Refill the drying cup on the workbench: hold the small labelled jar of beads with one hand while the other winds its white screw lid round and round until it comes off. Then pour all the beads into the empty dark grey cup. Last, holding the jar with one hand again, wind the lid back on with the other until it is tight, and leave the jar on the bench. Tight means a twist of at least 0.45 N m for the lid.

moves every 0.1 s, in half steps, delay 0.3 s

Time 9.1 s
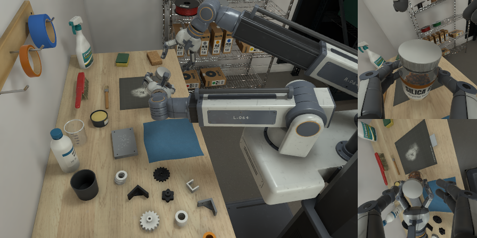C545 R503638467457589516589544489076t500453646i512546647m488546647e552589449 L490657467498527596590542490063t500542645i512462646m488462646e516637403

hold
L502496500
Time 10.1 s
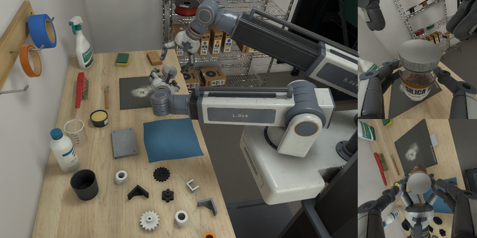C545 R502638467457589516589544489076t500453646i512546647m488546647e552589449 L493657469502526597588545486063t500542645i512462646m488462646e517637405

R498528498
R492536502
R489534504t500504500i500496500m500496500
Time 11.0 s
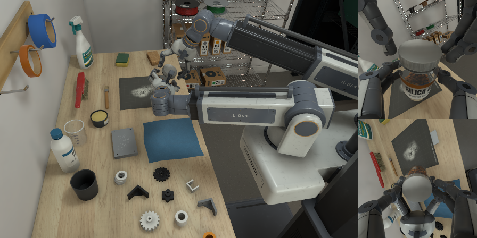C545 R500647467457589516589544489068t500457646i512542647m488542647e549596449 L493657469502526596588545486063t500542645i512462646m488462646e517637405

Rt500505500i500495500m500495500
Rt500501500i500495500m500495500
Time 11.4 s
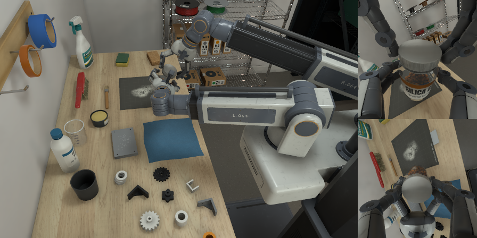C545 R500647467457589516589544489058t500462646i512536647m488536647e549596449 L493657469502526596588545486063t500542645i512462646m488462646e517637405

Rt500518496i500489498m500489498
Rt500528492i500482495m500482495
Rt500529492i500479495m500479495
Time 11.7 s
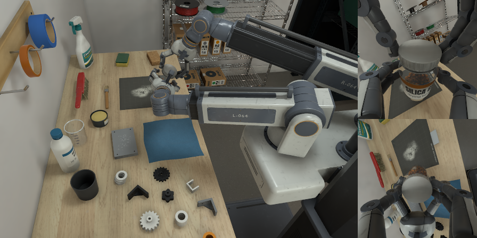C545 R500647468457589516589544489053t500464645i512534647m488534647e549596449 L493657469502526597588545486063t500542645i512462646m488462646e517637405

Rt500529491i500478494m500478494 Lt500485498i500512499m500512499
L502498500t500499500i500500501m500500501
Lt500501500i500499500m500499500
Lt500502500i500497500m500498500
Lt500503500i500497500m500497500
Lt500504500i500494500m500494500
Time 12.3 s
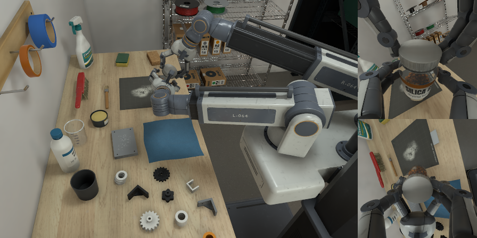C545 R500647468458589516589544489052t500465645i512533646m488534646e549596450 L493657469502526597588545486066t500543645i512460647m488460647e517637404

Lt500504500
Lt500501500
hold
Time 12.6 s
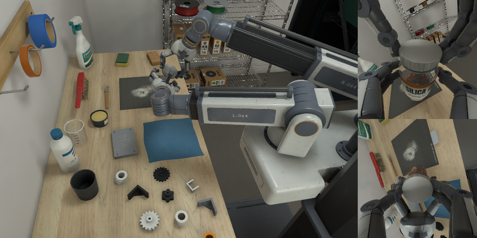C545 R500647468458589516589544489052t500465645i512533646m488534646e549596449 L493658469502526597588545486069t500545645i512459647m488459647e517637404

hold
L504498499
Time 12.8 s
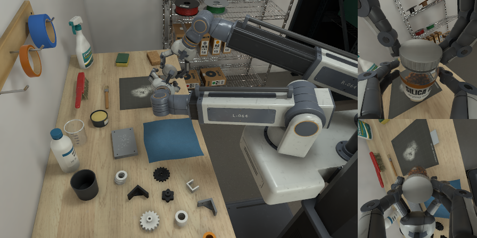C545 R500647467458589516589544489052t500465645i512533646m488534646e549596450 L493658469502526597588545486077t500548645i512455647m488455647e517637405

L504498499502502500500
L504498499508504498500
L502500498518508498500
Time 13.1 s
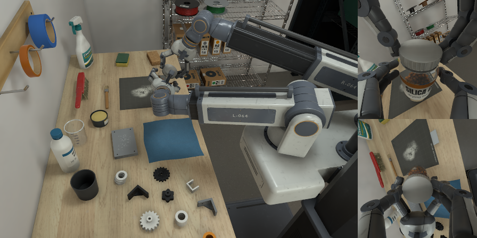C545 R500647467458589516589544489052t500465645i512533646m488534646e549596449 L493658469502526597588545486077t500548645i512454647m488454647e517637405

L500500498526512497500
L500502498530516496500
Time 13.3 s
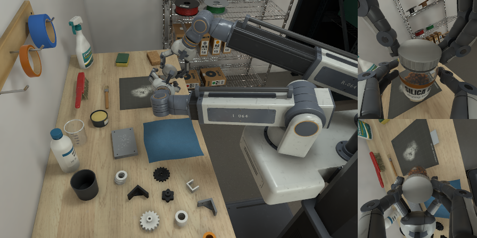C545 R500647467458589516589544489052t500465645i512533646m488534646e549596449 L494658469503525597588544486077t500548645i512454647m488454647e517637404

L500500498526514497500t500495500i500505500m500505500
hold
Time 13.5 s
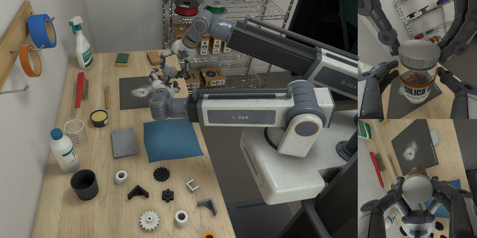C545 R500647467458589516589544489052t500465645i512533646m488534646e549596449 L494658469506518598588545486077t500548645i512454647m488454647e515640404

L502498500t500495500
Lt500495500i500505500m500505500
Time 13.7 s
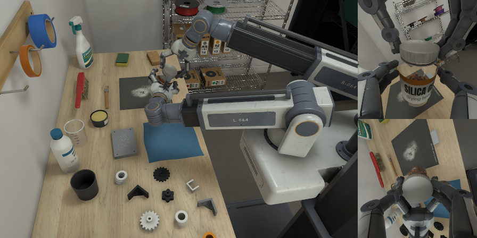C545 R500647467458589516589544489052t500465645i512533646m488534646e549596449 L493658469512508599588545486077t500547645i512454647m488454647e511645404

Lt500501500i500505500m500505500
Lt500501500i500501500m500501500
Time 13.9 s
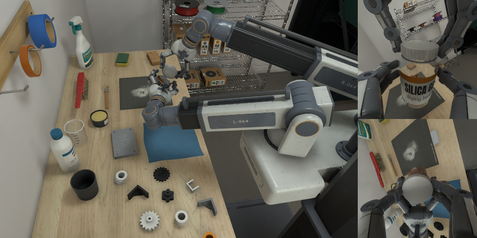C545 R500647467458589516589544489052t500465645i512533646m488534646e549596450 L493658469513504599588545486069t500544645i512458647m488458647e509648404

Lt500489499i500507499m500507499
Lt500477496i500514498m500514498
Lt500469493i500521496m500521496
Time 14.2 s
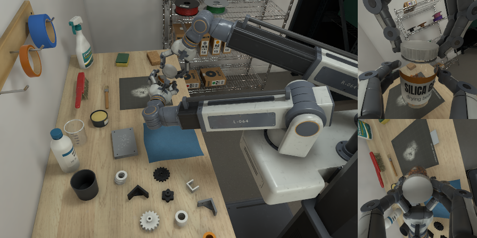C545 R500647468458589516589544489052t500465645i512533646m488534646e549596450 L493658469513504599588545486067t500544645i512460647m488460647e509648404

Li500521496m500521496
Lt500470493i500523496m500523496
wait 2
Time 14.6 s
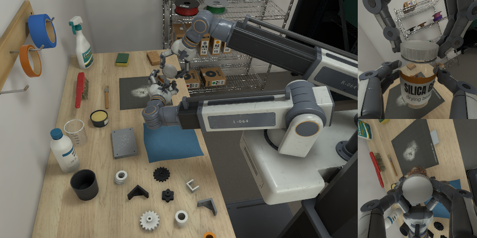C545 R500647467458589516589544489052t500465645i512533646m488534646e549596449 L493658469513504599588545486063t500541645i512461647m488461647e509648404

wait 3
R502496500504494499500
R502496500510482498500
R504496499517466494500
R504496499525448491500
R504496499536426486500
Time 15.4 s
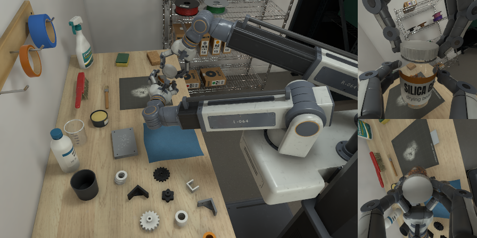C545 R500647468458589516589544491052t500465645i512533646m488534646e549596449 L493658469513504599588545486063t500541645i512461646m488461647e509648404

R502496500546406484500
R502496500552394483500
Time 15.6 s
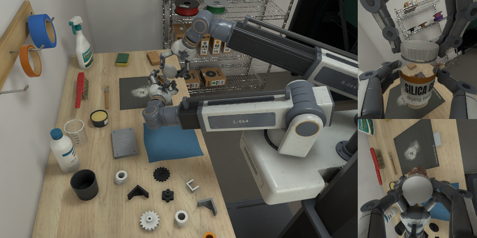C545 R500647467458589516591542506052t500465645i512533646m488533646e549596449 L493658469512504599589545488063t500541645i512461646m488461646e510648403

R502496502553390481500
R502496502553390481500
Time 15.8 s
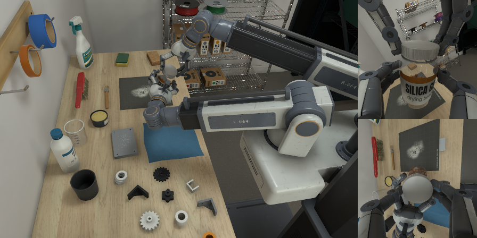C545 R500647467458589516587535535052t500465645i512533646m488534646e549596449 L493658469512504599589544488063t500541645i512461646m488461646e510648403

R502494502553390481500
R504494499553390481500
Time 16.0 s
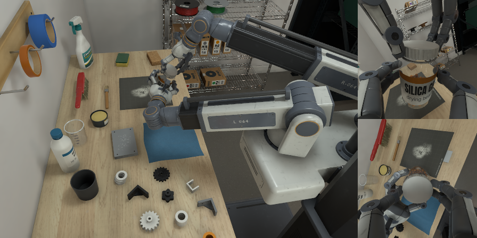C545 R500647467457589516575525561052t500465645i512533646m488534646e549596449 L493658469512504599589544487063t500541645i512461646m488461646e510648404

R504494499553392481500
R502496500554392482500
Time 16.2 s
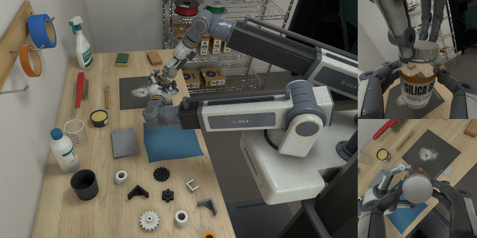C545 R500647468458589516547507588052t500465645i512533646m488534646e549596450 L493658469513504599589544486063t500541645i512461646m488461646e509648404

R502496502554392482500
R502496502553392481500
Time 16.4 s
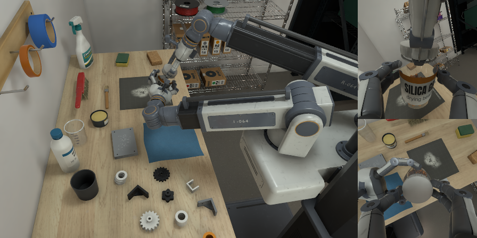C545 R500647468458589515510488599052t500465645i512533646m488534646e549596450 L493658469513504599589544486063t500541645i512461646m488461646e509648404

R502494500553392481500
R502494500553392481500
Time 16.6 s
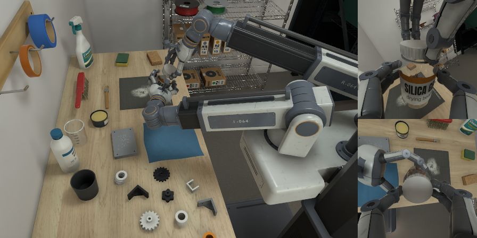C545 R500647467458589515473471592052t500465645i512533646m488534646e549596450 L493658469513504599589544486063t500541645i512461646m488461646e509648404

R502494500554392482500
R502494500554392482500
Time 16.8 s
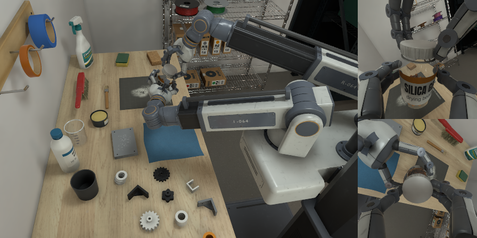C545 R500647468458589516440459569052t500465645i512533646m488533646e549596450 L493658469513504599588545486063t500541645i512461646m488461646e509648404

R502496498554390482500
R502496498553390481500
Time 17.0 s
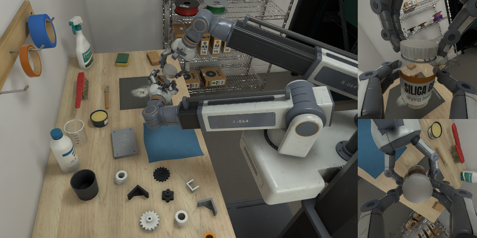C545 R500647468458589516414455523052t500465645i512533646m488534646e549596449 L493658469513504599588545486063t500541645i512461646m488461646e509648404

R502496498551392481500
R502494500551392481500
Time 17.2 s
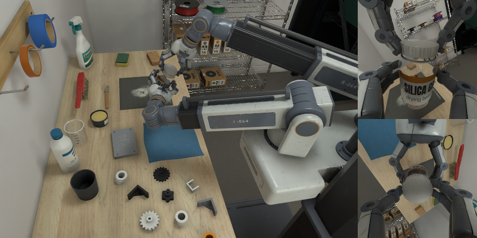C545 R500647468458589516410460482052t500465645i512533646m488533646e549596449 L493658469513504599588545486063t500541645i512460647m488461646e509648404

R504494499553392481500
R504494499554392482500
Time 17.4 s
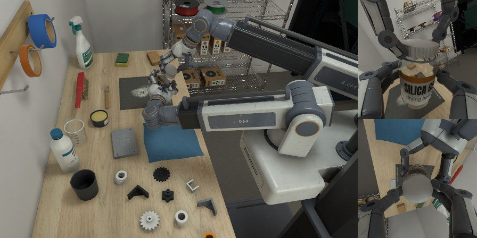C545 R500647467457589516418469452052t500465645i512533646m488534646e549596449 L493658469513505599589544486063t500541645i512460647m488461646e509648404

R503492497554392482500
R506490499549400481500
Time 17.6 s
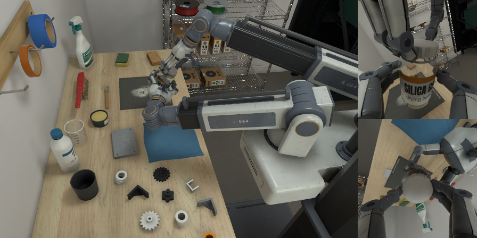C545 R500647467458589515441485421052t500465645i512533646m488534646e549596450 L493658469513504599589544486063t500541645i512460646m488461646e509648404

R505490497541412483500
R504494499529438490500
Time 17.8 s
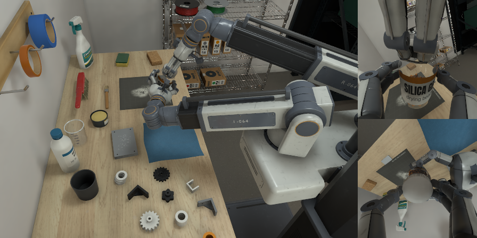C545 R500646467458589516474505404052t500465645i512533646m488534646e549596449 L493658469513504599589544486063t500541645i512460646m488461646e509648404

R504498499515470495500
hold
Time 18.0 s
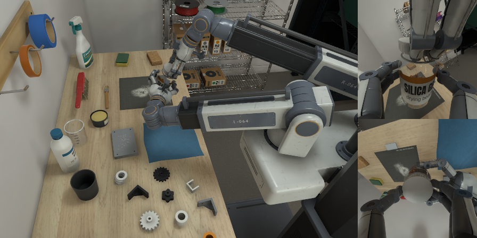C545 R500646467457589516510522403052t500465645i512533646m488534646e550595449 L493658469513505599589544486063t500541645i512461647m488461646e509648404

hold
hold
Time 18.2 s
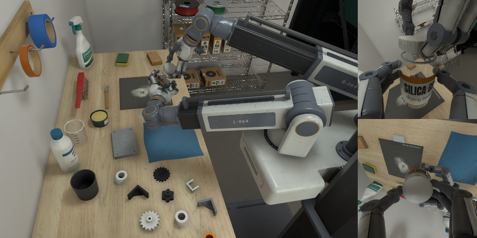C545 R500645467457589515536533413052t500465645i512533646m488534646e550595449 L493658469513505599589544486063t500541645i512461647m488461646e509648404

hold
R510480498
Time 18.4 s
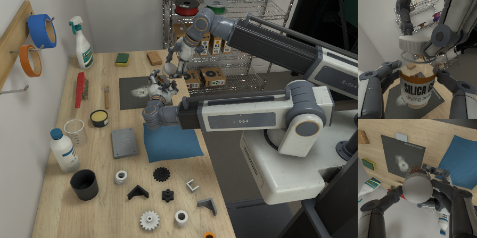C545 R500645467458589516538533414052t500465645i512533646m488534646e550595449 L493658469513505599588544486063t500541645i512461647m488461646e509648404

R517464494 L500498500500498500500
R523456493 L485502499498490500500
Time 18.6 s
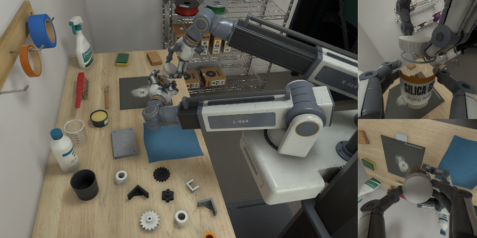C545 R500645467458589516537533413052t500465645i512533646m488534646e550595449 L493658469513505599588545486063t500541645i512461647m488461646e509648404

R523460491 L467508497497478503500
R515474495 L435516491491462504500
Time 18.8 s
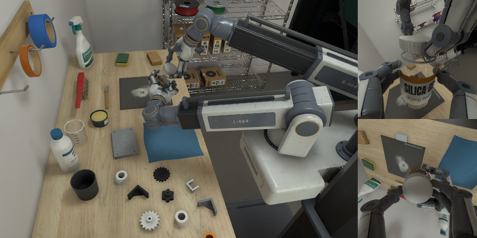C545 R501643467458589516537533413052t500465645i512533646m488534646e551592448 L493658469513505599588545486063t500541645i512461647m488461646e509648404

L411524486487448505500
R502496500 L395526477481438508500
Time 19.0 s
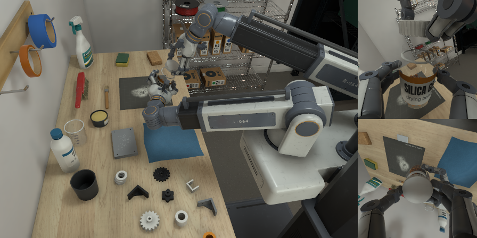C545 R503639466458589516537533413052t500465645i512533646m488534646e553589448 L491659469509505599589545490063t500541645i512461647m488461646e510648403

R502496500 L393524468480434510500
L394516453478432511500
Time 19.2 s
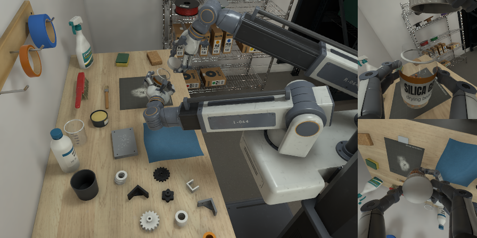C545 R505637466458589516537533413052t500465645i512533646m488534646e554588448 L483661468495509599589546501063t500541645i512461647m488461646e511648403

L400510442476432511500
L407500430474432514500
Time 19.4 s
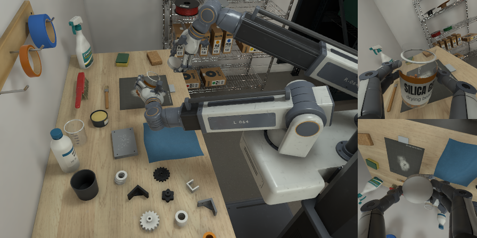C545 R504637466458589516537533413052t500465645i512533646m488534646e553588448 L472664466473515595586549517063t500541645i512461647m488461646e513648403

L415490420475434516500
L426482410475434516500
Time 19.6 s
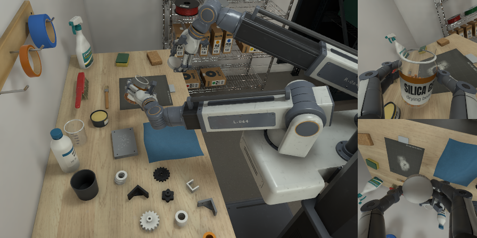C545 R504637466458589516537533413052t500465645i512533646m488534646e553588448 L463666462457518588580552528063t500541645i512461647m488461646e513647403

L436476401477434515500
L449472394479436515500
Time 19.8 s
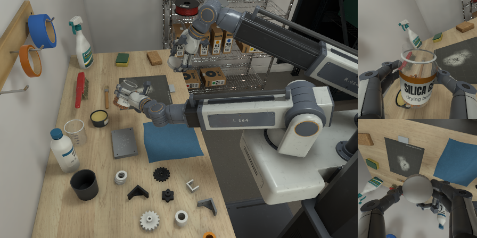C545 R504637466458589516537533413052t500465645i512533646m488534646e553588448 L453667455437523574570558541063t500541645i512461647m488461646e515645404

L460470388478438513500
Rt500528492i500478494m500477494 L473472383479440508500
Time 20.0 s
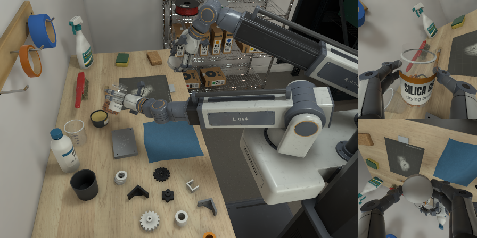C545 R504637466458589516537533413052t500465645i512533646m488534646e553588448 L444666446422525557557566550063t500541645i512461647m488461646e516644405

L483472381483440508500
L495478378487442507500
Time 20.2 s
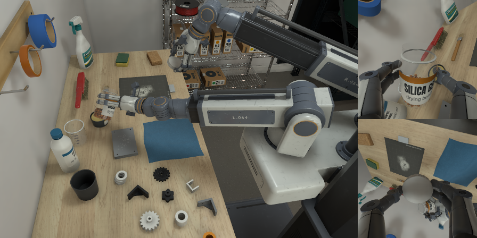C545 R504637466458589516537533413052t500465645i512533646m488534646e553588448 L437663432408524531538573556063t500541645i512461647m488461646e517641407

L502482377487444505500
L510492375488446501500
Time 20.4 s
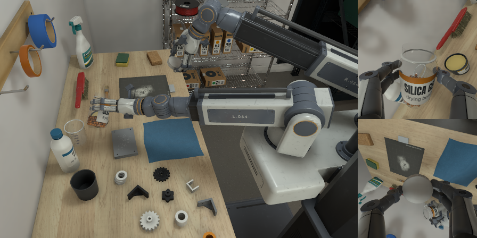C545 R504637466458589516537533413052t500465645i512533646m488534646e553588448 L434660420403523511525578558063t500541645i512461647m488461646e518640407

L517498376492448500500
L523508379495450497500
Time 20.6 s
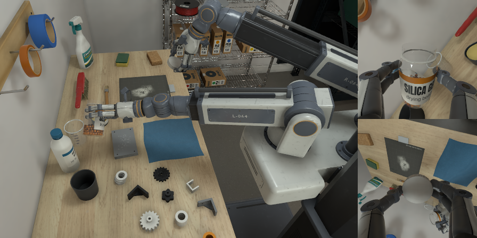C545 R504637466458589516537533413052t500465645i512533646m488534646e553588448 L434659407403521491512581558063t500541645i512461647m488461646e517640406

L528516380497452495500
L532526383498454492500
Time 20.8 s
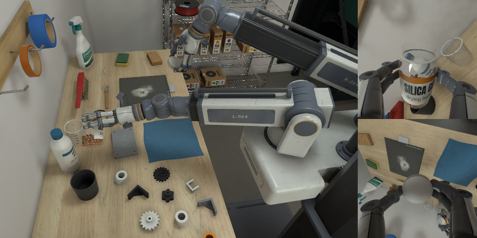C545 R504637466458589516537533413052t500465645i512533646m488534646e553588448 L435658394406521473502583556063t500541645i512461647m488461646e516640404

L535532386498458492500
L538538392502460491500
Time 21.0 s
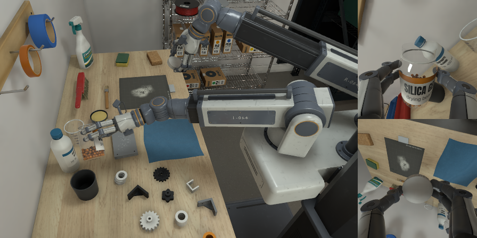C545 R504637466458589516537533413052t500465645i512533646m488534646e553588448 L437660382412521457494583555063t500541645i512461647m488461646e515641402

L540540399502464491500
L533532423503472493500
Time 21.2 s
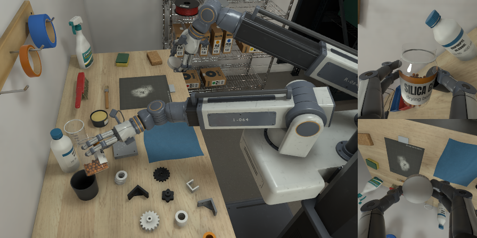C545 R504637466458589516537533413052t500465645i512533646m488534646e553588448 L440662373418523448489584554063t500541645i512461647m488461646e514642400

L524522448503480495500
L513510475
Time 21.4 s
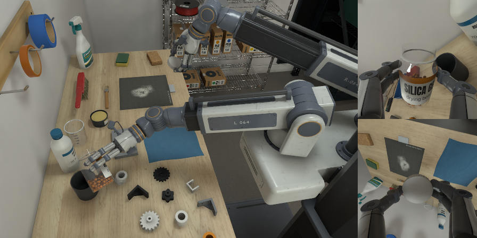C545 R504637466458589516537533413052t500465645i512533646m488534646e553588448 L444667359429526435483584552063t500541645i512461647m488461646e512645395

L507502492500496498500
L504496499
